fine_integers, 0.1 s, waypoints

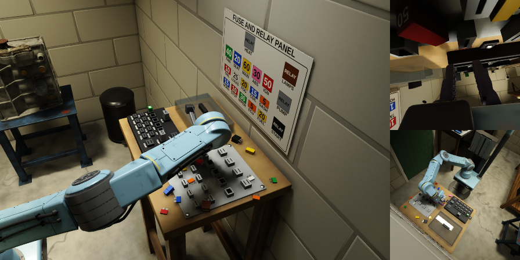R 674 85 892, -12 67 -73, -98 -18 0, 26. Base. Camera 425 -567 1509, 31 71 -63, 92 -40 0
67367,8452,89229,-19567,16378,7727,2587,0,0,0

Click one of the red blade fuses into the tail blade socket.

66593,8295,87547,-19644,16380,7650,2587,95,-4,0
